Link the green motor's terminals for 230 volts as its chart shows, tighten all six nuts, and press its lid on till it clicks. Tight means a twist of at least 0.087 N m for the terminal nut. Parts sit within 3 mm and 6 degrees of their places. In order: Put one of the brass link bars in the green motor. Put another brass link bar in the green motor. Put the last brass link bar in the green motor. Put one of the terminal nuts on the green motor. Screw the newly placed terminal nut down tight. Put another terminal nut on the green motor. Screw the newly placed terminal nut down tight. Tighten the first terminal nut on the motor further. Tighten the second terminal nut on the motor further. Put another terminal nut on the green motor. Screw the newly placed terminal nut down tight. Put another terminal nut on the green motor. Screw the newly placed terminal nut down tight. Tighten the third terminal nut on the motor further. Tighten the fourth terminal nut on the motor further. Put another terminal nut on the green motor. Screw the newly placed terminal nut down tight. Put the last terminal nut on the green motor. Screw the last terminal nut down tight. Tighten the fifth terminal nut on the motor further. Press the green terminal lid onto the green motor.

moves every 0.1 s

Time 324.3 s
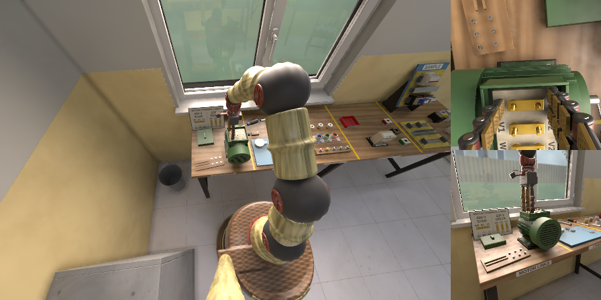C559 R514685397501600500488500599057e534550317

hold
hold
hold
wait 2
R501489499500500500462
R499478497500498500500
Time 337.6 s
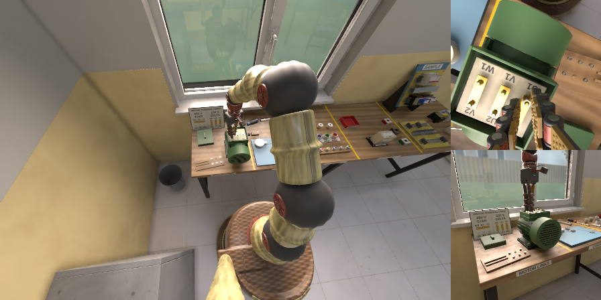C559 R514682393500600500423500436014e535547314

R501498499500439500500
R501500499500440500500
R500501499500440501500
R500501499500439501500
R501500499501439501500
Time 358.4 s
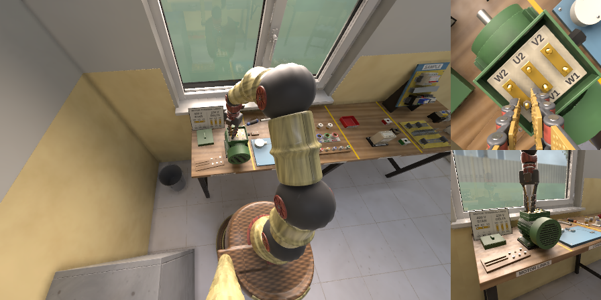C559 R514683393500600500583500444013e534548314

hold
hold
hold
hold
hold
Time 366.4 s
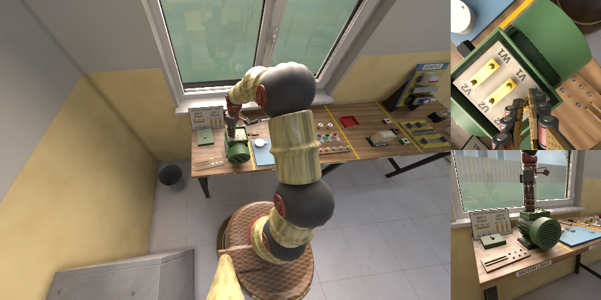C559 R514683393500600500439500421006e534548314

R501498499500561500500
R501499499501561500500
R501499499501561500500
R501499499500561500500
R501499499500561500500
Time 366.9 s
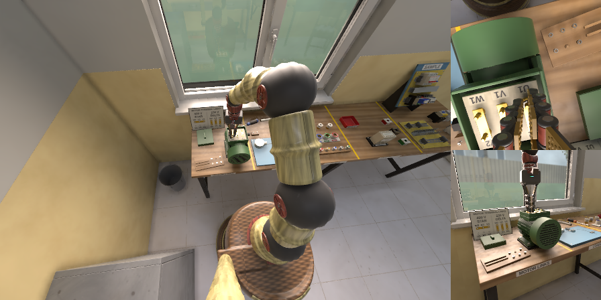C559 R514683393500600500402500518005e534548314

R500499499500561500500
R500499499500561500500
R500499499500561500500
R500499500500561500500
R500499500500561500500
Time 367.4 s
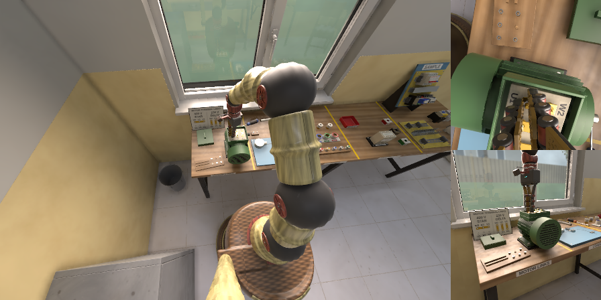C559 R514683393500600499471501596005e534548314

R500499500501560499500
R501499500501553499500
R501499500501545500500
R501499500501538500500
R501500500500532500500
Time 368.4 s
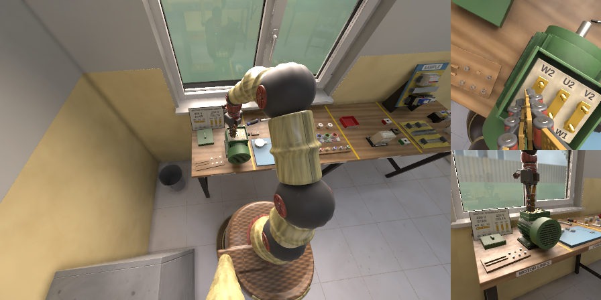C559 R514683393500600499577501564000e535548315

R501498499500500500500
hold
hold
hold
hold
R502499499501499500514
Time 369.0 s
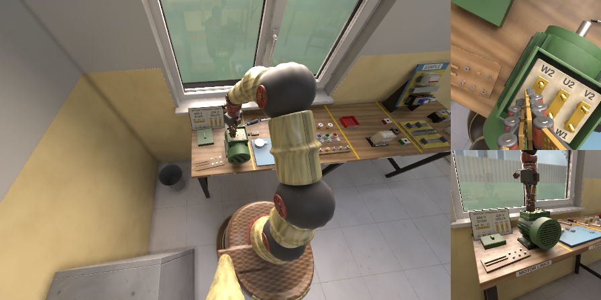C559 R513683392499600499577501563000e534548314

hold
R502498499500500500500
hold
hold
R501499499
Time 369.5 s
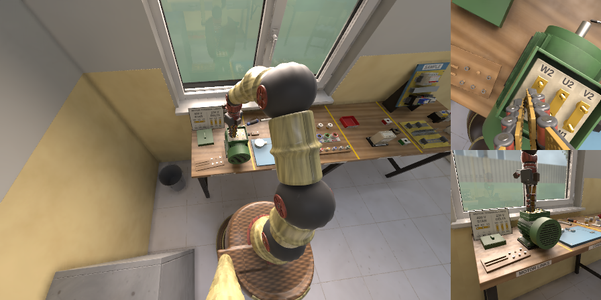C559 R513683392499600499577501564007e534548314

hold
hold
hold
hold
R501496498
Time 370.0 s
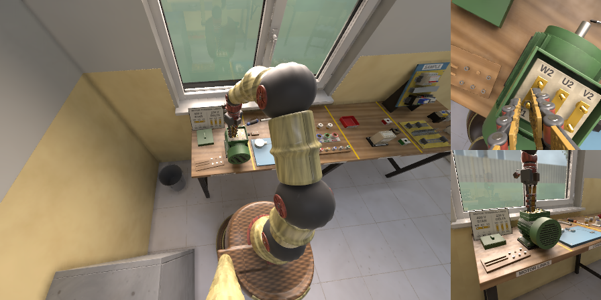C559 R513683393500600499577501564013e534548314

R501492499
R501489499
R501489499500499500500
R501492499501495500500
R501495499501490500500
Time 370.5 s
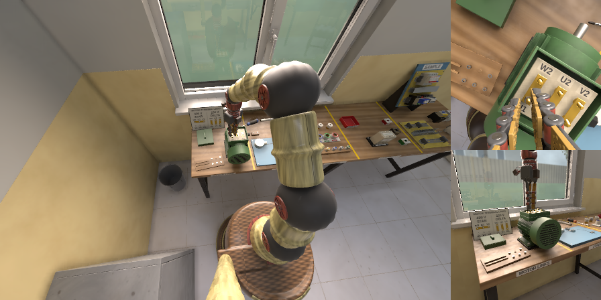C559 R513679393500600500575500566014e535546312

R502498499501485500500
R502499499500483500500
R503499500500483500500
R502498500500483500500
R502498499500484500500
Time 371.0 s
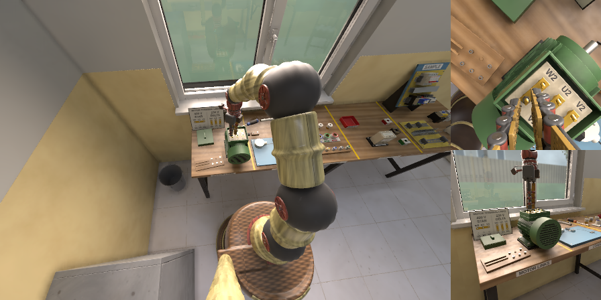C559 R514679393500600500553500585014e535546312

R502498499500486500500
R502499499500492500500
hold
hold
hold
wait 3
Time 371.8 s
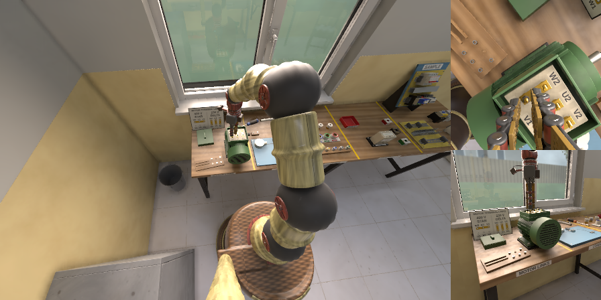C559 R514679393500600500542500591014e535546312

R501499498
hold
hold
hold
R501503500500497501500
R501507500500495501500
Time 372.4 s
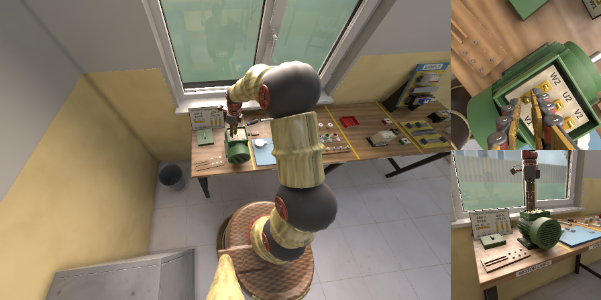C559 R514680393500600500542500591014e535547312

R501509500500496501500
R500506500501498500500
R501504499
R501502498500499500500
hold
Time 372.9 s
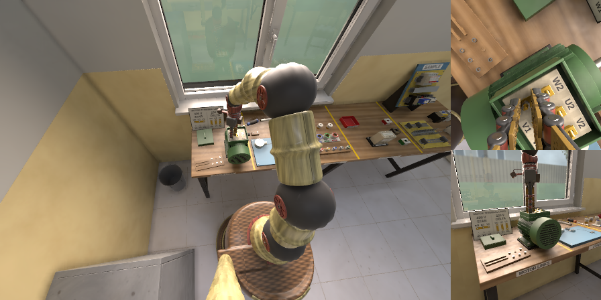C559 R514684393500600500537500593014e534548314

R501500499
hold
hold
hold
R501499499500500500486
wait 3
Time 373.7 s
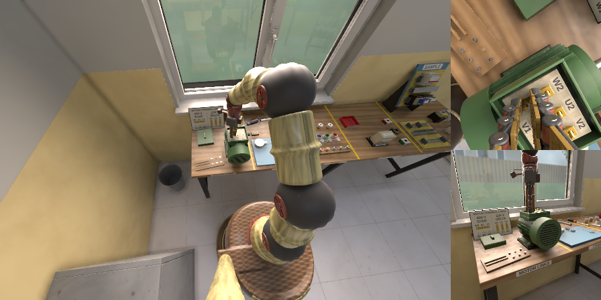C559 R514684393500600500537500593009e534548314

hold
hold
hold
hold
hold
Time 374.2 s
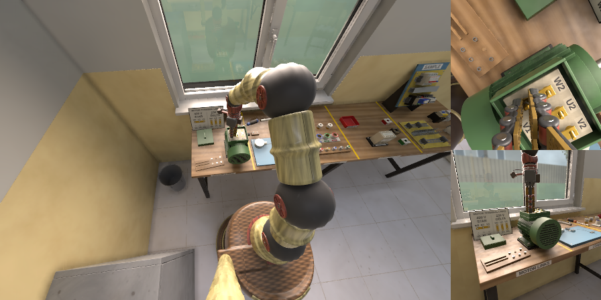C559 R514684393500600500536500593006e534548314

hold
R501498500501509500500
R501498500501518500500
R501498500500520500500
R501498500500519500500
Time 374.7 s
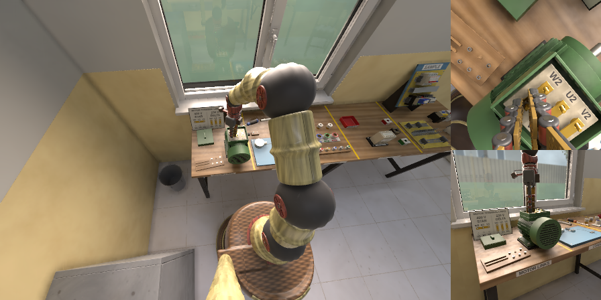C559 R514684393500600500552500585006e534548314

R501498500501516500500
R501498500501512500500
R501498500500507500500
hold
hold
R501498500501501500510
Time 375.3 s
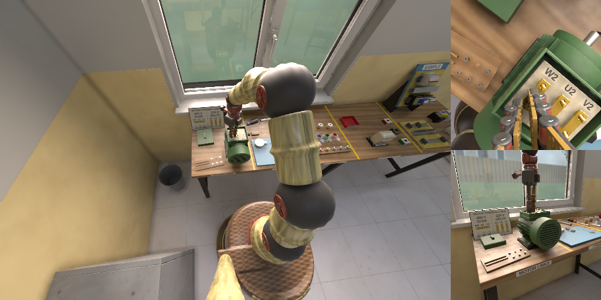C559 R514684393500600500566500575007e534548314

R501498500501501500507
hold
hold
hold
hold
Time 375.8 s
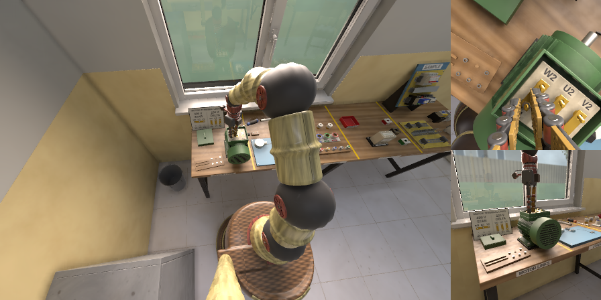C559 R514684393500600501566500575014e534548314

hold
hold
R502488499
R500478498500498500503
R493472491500489500500
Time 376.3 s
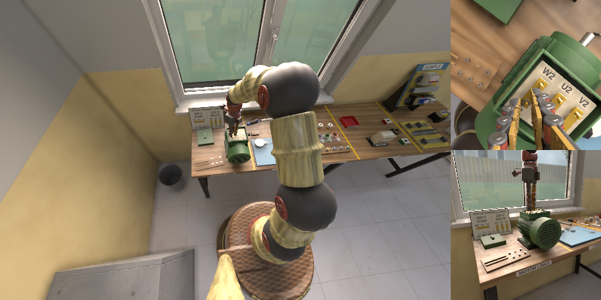C559 R514680393500600501566500575014e535546311

R484477481500477500500
R477489474500463500500
R474501471500453501500
R474511471499448501500
R475515472499447501500
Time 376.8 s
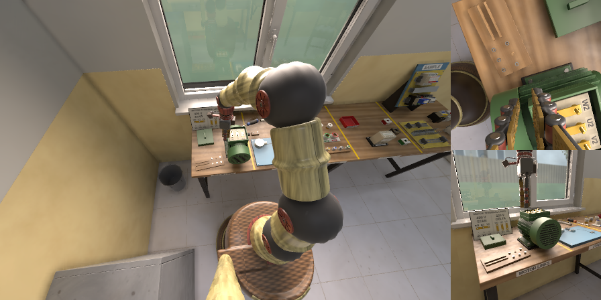C559 R504676382500600501514499599017e531542304

R477520473499446500500
R479523476500446501500
R482528478500447501500
R485531481500447501500
R490534486500446501500
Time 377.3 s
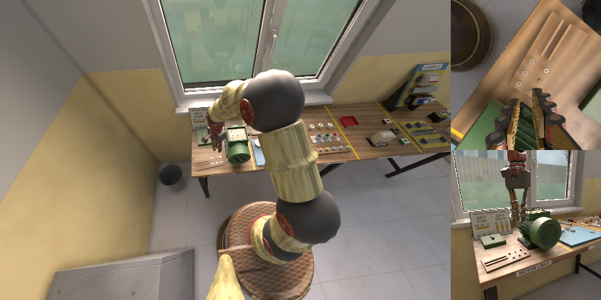C559 R491690369500600500421500561017e524546304

R494537491499446501500
R498539495500448501500
R500539498500452501500
R501537498500466501500
R501534499500481501500
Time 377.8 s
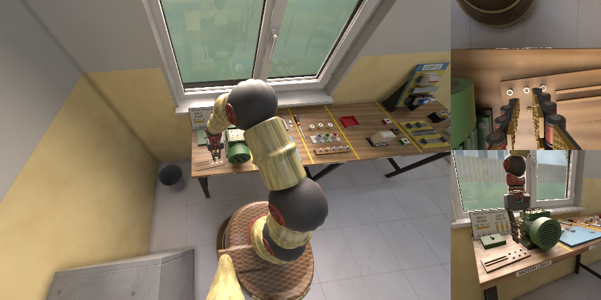C559 R489711367500600499402500481017e518557314

R502527499501492500500
R502519499501497500500
R501508499
hold
R501498499
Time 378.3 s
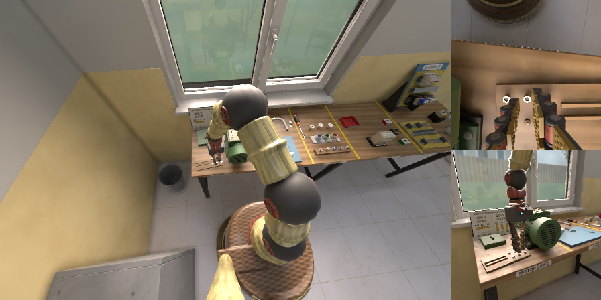C559 R490720367500600499404500473017e516562318

hold
R501499499
R500503499500501500500
R501508499500502500500
R501511499500502500500
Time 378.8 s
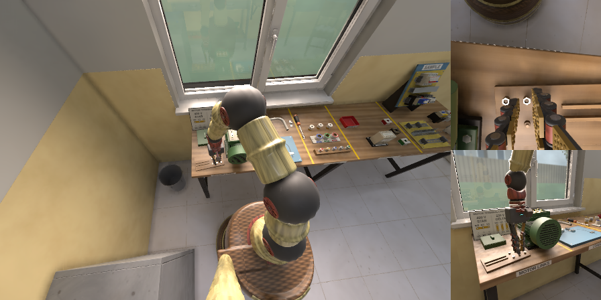C559 R489722367500600499403500474017e515564319

R501509499
R501506498
R501502499
R501500499
hold
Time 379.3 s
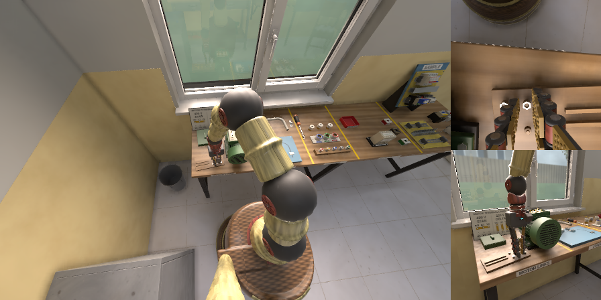C559 R490726367500600499403500475017e514566321

hold
hold
R501498500501501500483
hold
hold
hold
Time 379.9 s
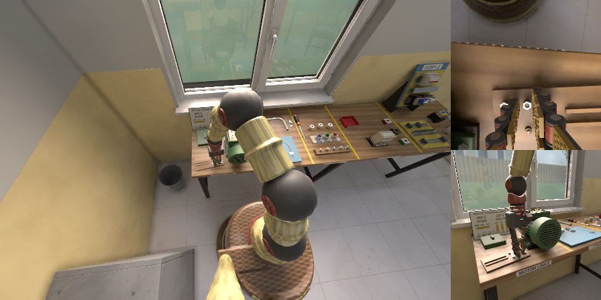C559 R490726367500600500403500476017e514566320

hold
hold
hold
hold
hold
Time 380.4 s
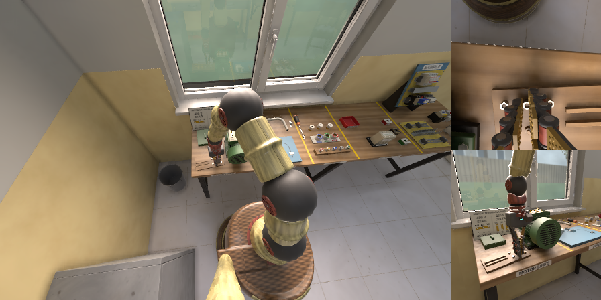C559 R490726367500600500403500476007e514566320

hold
hold
hold
R501488499
R501476499500499501500
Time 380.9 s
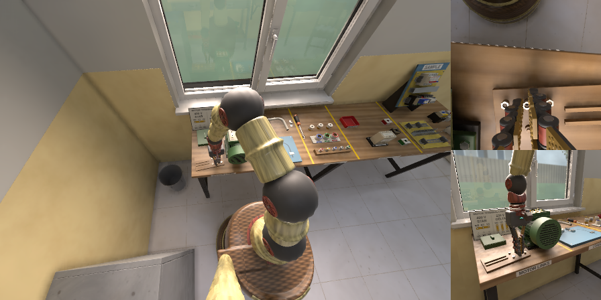C559 R490725366500600500403500476006e515565320

R500463499500492501500
R501457499499483500500
R502454502499468500500
R504454505499456500500
R507455508500449500500
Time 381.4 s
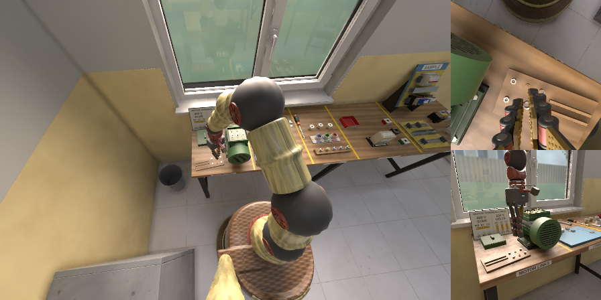C559 R490702368500600500427499432006e521553310

R509456512500446500500
R512458516500446500500
R515460520500446500500
R517464523500446500500
R519467526500446500500
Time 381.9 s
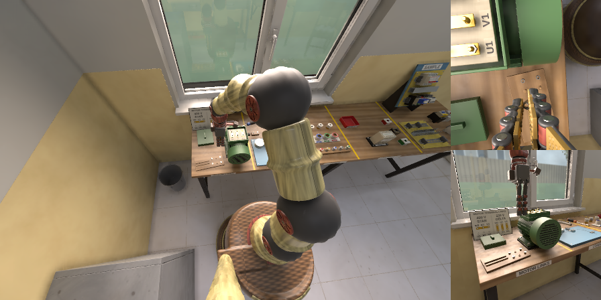C559 R496683377500600500505500400006e528545305

R521472529500446500500
R523476531500446500500
R525482534500446500500
R525488535501446501500
R523501531501447501500
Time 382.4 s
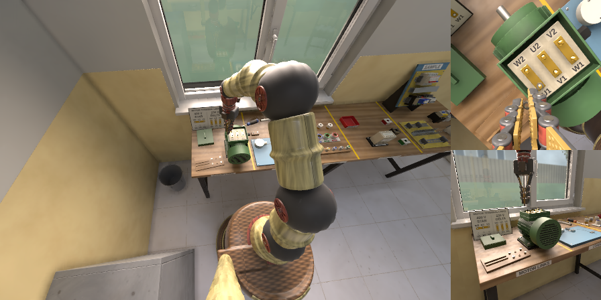C559 R509672395500600499590500456006e533545310

R519511524501449500500
R512516514501459500500
R506515506501471500500
R503509500501485500500
hold
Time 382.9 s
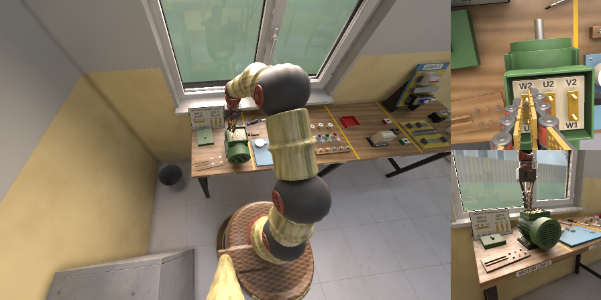C559 R513680400501600499600499508006e534550317

hold
hold
R501500500
R501502500500499500500
R501503499
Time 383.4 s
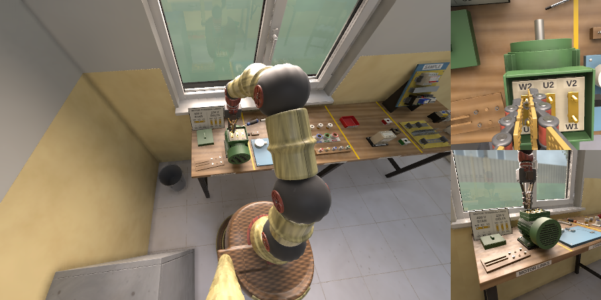C559 R513680401501600500600499509006e534551317

R501504498
R501504498
R501504499
R501503499
R501502499
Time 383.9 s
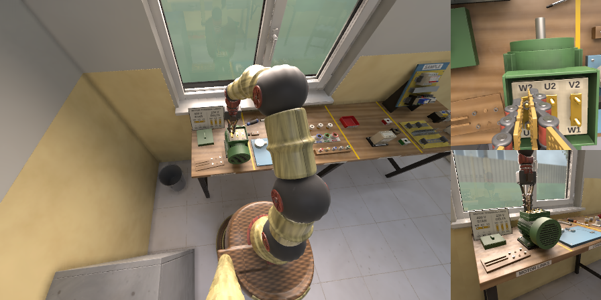C559 R513683401501600500600499509006e533552318

hold
hold
R501500500500512500500
R501500500500526500500
R501500500501542500500
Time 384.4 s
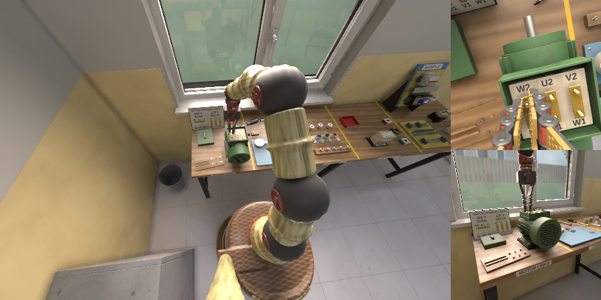C559 R513683401501600500599499486006e533552319

R501500500501554500500
R501500500500560500500
R501500500500561500500
R501500500500562500500
R501500500500562500500
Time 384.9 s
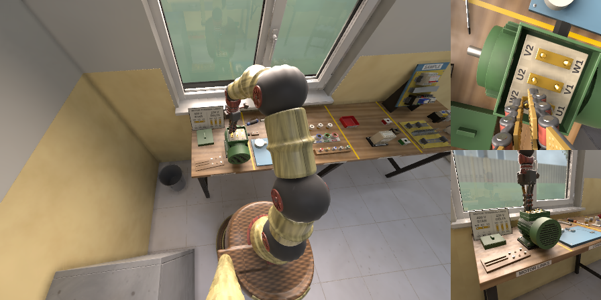C559 R513683401500600499535500406006e533552319

R501500500500562499500
R501500499500562499500
R501500499500562499500
R501500499501562500500
R501500499501562500500
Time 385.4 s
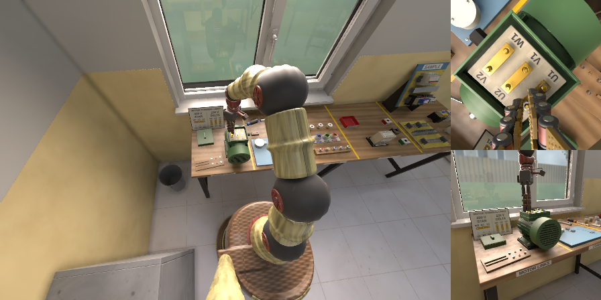C559 R513683401500600500433500426006e533552319

R501500499500562500500
R501500499500562500500
R501500499500562500500
R500500499500562500500
R500500499500562499500
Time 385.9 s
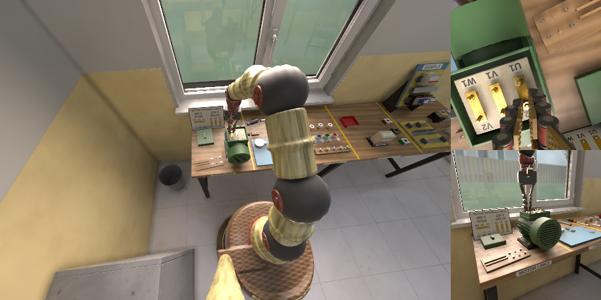C559 R513683401500600500403500526006e534552319

R500500499500562499500
R500500499500562500500
R500500499501562500500
R500500499501562500500
R500500500501561500500
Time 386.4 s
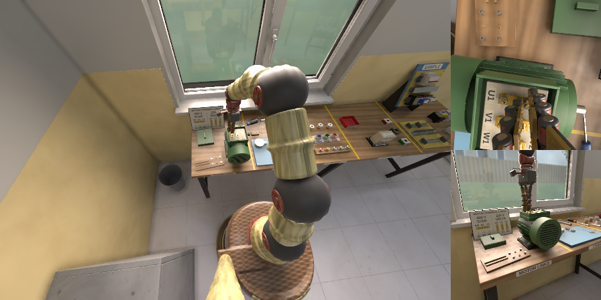C559 R513683401500600500479500598006e534552319

R500500500500562500500
R500500500500562499500
R500500500500562499500
R500500500501562499500
R500499500501558500510
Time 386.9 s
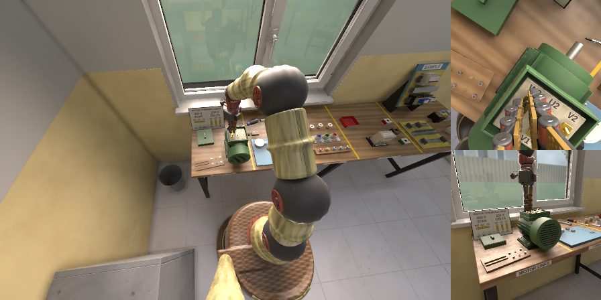C559 R513683401500600500577500563006e533552319

R501499500500537500508
R501499500500515500500
hold
hold
hold
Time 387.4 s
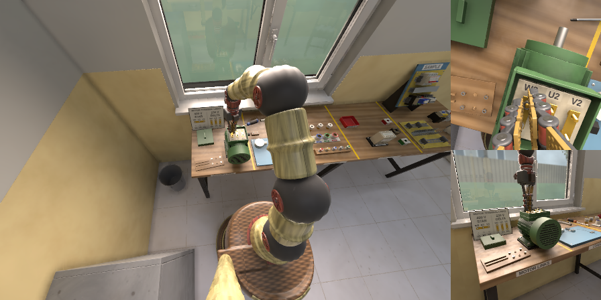C559 R513683401500600500590500544007e533552319

hold
hold
R501498498500496500500
R501496498500476500500
R502494498500454500500
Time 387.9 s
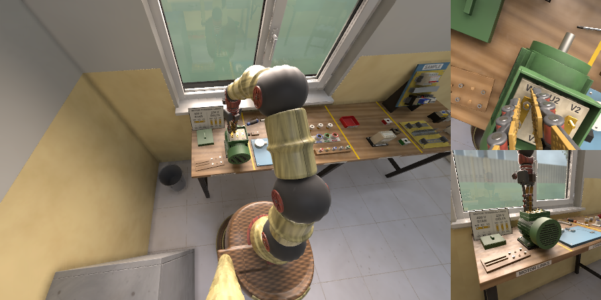C559 R513683401500600500577500563014e534552318

R502495499500442501500
R502497499500440501500
R502498499500439501500
R501498499500439501500
R501498499500439501500
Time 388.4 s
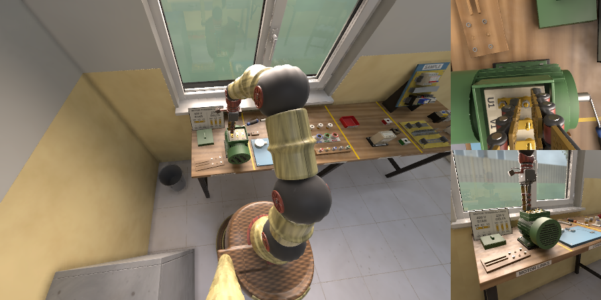C559 R513682401500600500481500598014e534551318

R502498499500439501500
R502498499500439501500
R502498499501439500500
R501499500501439500500
R501499500500439501500
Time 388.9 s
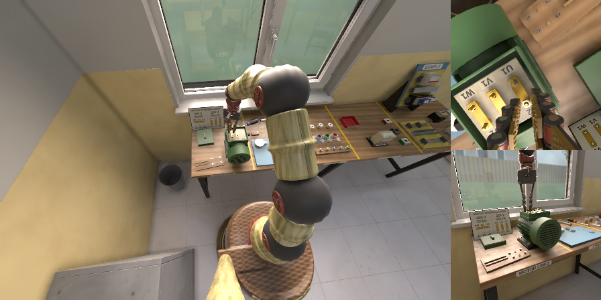C559 R513682401500600500407500538014e534551318

R501499500500439501500
R501498500500439500500
R501498499500439500500
R500498499500440500500
R501498499500440501500
